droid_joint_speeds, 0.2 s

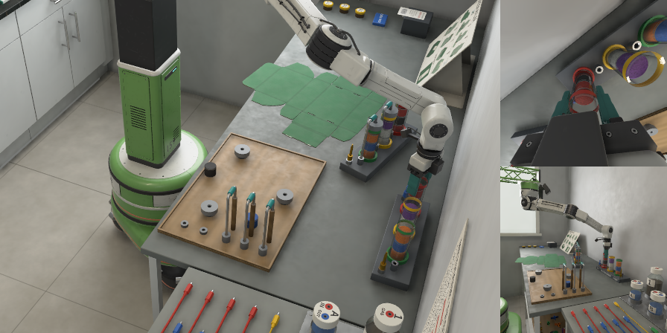R joints 48 83 -113 64 95 -66 39, 921 -260 935, 0 1 -100, -40 -92 -1, 46. Torso joints 545. Base. Camera 932 -1696 2121, -26 71 -65, 92 38 6

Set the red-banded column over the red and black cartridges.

[0.00, -0.01, 0.02, 0.00, -0.02, -0.01, 1.11, 0.56, -0.002, 0.000, 0.000, 0.00]
